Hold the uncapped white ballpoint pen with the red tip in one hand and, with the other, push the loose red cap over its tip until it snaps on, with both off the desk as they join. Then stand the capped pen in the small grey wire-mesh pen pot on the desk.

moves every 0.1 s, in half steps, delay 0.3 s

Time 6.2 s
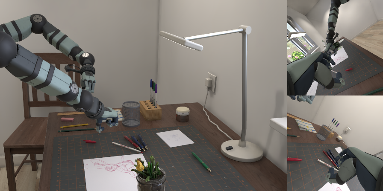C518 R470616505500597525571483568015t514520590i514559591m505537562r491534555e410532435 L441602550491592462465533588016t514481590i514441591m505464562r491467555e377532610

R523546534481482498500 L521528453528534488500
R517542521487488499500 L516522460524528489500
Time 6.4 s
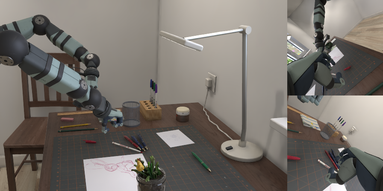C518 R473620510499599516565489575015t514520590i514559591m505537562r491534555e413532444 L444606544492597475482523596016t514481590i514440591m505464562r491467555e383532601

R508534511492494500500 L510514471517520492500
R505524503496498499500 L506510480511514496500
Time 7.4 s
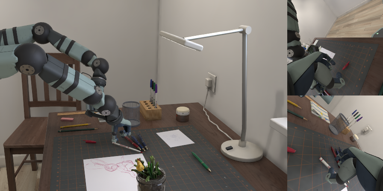C518 R480632516498600502555500584015t514520590i514559591m505537562r491534555e419543462 L450613533498600500512500599016t514481590i514440591m505464562r491467555e392538577

R496498501
R496496501
hold
R496498499
hold
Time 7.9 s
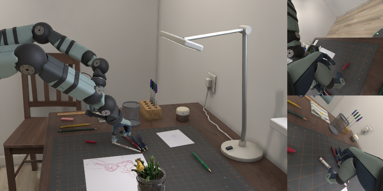C518 R480632516498600502555500584015t514520590i514559591m505537562r491534555e419543462 L450613533498600500512500599016t514481590i514440591m505464562r491467555e392538577

hold
R496500503498498500500
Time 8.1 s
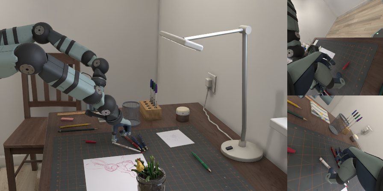C518 R480632516498600502555500584015t514520590i514559591m505537562r491534555e419543462 L450613533498600500512500599016t514481590i514440591m505464562r491467555e392538577

R493502504
R491506506
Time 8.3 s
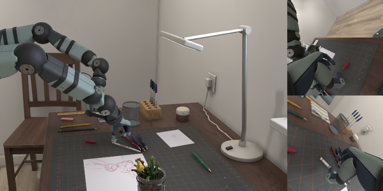C518 R479632516498600502555500583015t514520590i514559591m505537562r491534555e419543462 L450613533498600500512500599016t514481590i514440591m505464562r491467555e392538577

R491506506500498498500
R491508506
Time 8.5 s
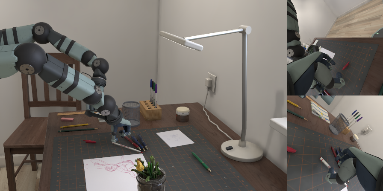C518 R479632516498600501555500584015t514520590i514559591m505537562r491534555e419543463 L450613533498600500512500599016t514481590i514440591m505464562r491467555e392538577

R491508504
R493508504
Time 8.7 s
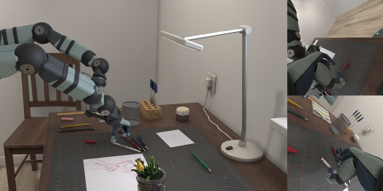C518 R479633516498600501554500584015t514520590i514559591m505537562r491534555e419543463 L450613533498600500512500599016t514481590i514440591m505464562r491467555e392538577

R493508504
R495508503500498500500
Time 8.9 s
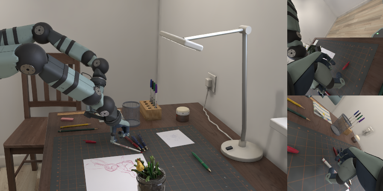C518 R478634517499600501554500584015t514520590i514559591m505537562r491534555e419543463 L450613533498600500512500599016t514481590i514440591m505464562r491467555e392538577

R494508501
R496508501
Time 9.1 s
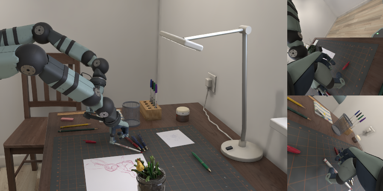C518 R477635517499600501553500585015t514520590i514559591m505537562r491534555e419544463 L450613533498600500512500599016t514481590i514440591m505464562r491467555e392538577

R496508501
R498508500
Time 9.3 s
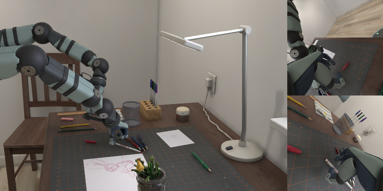C518 R477636518498600501553500585015t514520590i514559591m505537562r491534555e419544464 L450613533498600500512500599016t514481590i514440591m505464562r491467555e392538577

R498508500
R498506500
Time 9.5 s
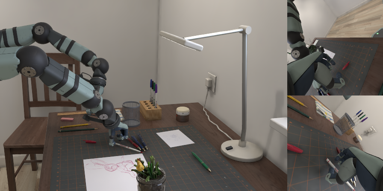C518 R477637518498600501553500585015t514520590i514559591m505537562r491534555e419545464 L450613533498600500512500599016t514481590i514440591m505464562r491467555e392538577

R498504500
R498504500
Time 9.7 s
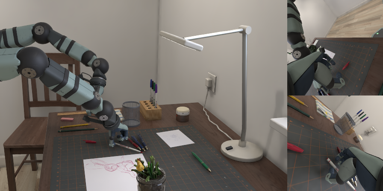C518 R477638518498600501553500585015t514520590i514559591m505537562r491534555e419546464 L450613533498600500512500599016t514481590i514440591m505464562r491467555e392538577

R496506501
R496506501
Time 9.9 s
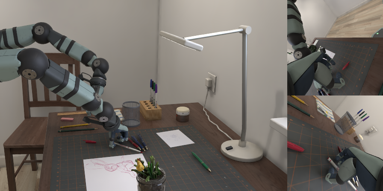C518 R477639518498600501553500585015t514520590i514559591m505537562r491534555e420547464 L450613533498600500512500599016t514481590i514440591m505464562r491467555e392538577

R498498500i500500501
hold
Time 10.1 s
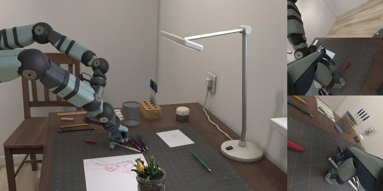C518 R477640518499600501553500585015t514520590i514559591m505537562r491534555e420547464 L450613533498600500512500599016t514481590i514440591m505464562r491467555e392538577

hold
Ri500501501
